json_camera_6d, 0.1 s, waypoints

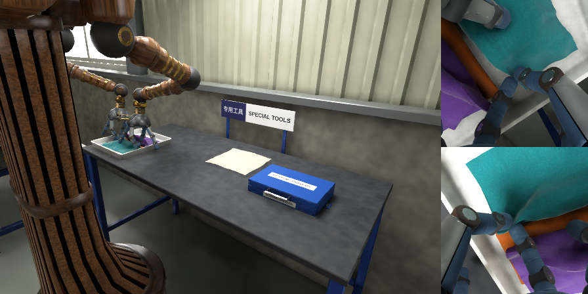R -476 -12 1560, -9 99 13, 35 -9 93, 0, tips 0 -17 176, 127 0 172, 0 3 177, -127 0 171. L -632 -62 1670, -12 98 14, -44 7 -89, 0, tips 0 12 181, 127 0 171, 0 -7 181, -128 0 170. Base. Camera 579, 1 -93 -36
{"right": {"position": [-0.476, -0.012, 1.560], "rotation": [-0.931, -0.135, 0.340, 0.353, -0.092, 0.931], "gripper": 0.000, "thumb": [0.000, -0.017, 0.176], "index": [0.127, 0.000, 0.172], "middle": [0.000, 0.003, 0.177], "ring": [-0.127, 0.000, 0.171]}, "left": {"position": [-0.632, -0.062, 1.670], "rotation": [0.888, 0.173, -0.425, -0.442, 0.075, -0.894], "gripper": 0.000, "thumb": [0.000, 0.012, 0.181], "index": [0.127, 0.000, 0.171], "middle": [0.000, -0.007, 0.181], "ring": [-0.128, 0.000, 0.170]}, "base": [0.000, 0.000, 0.000]}

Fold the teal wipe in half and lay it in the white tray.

{"right": {"position": [-0.475, -0.014, 1.560], "rotation": [-0.931, -0.136, 0.339, 0.353, -0.095, 0.931], "gripper": 0.028, "thumb": [0.000, -0.022, 0.179], "index": [0.145, 0.000, 0.158], "middle": [0.000, 0.025, 0.179], "ring": [-0.146, 0.000, 0.158]}, "left": {"position": [-0.631, -0.064, 1.670], "rotation": [0.888, 0.174, -0.425, -0.442, 0.074, -0.894], "gripper": 0.031, "thumb": [0.000, 0.024, 0.178], "index": [0.145, 0.000, 0.158], "middle": [0.000, -0.025, 0.178], "ring": [-0.146, 0.000, 0.157]}, "base": [0.000, 0.000, 0.000]}
